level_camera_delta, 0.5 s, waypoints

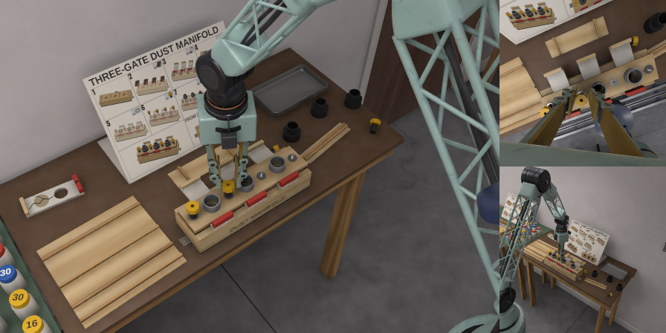R -39 982 785, 0 100 0, 99 0 12, 33. Camera 1117, 1 77 64, 100 -1 0

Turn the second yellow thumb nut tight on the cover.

R504499468500500500499
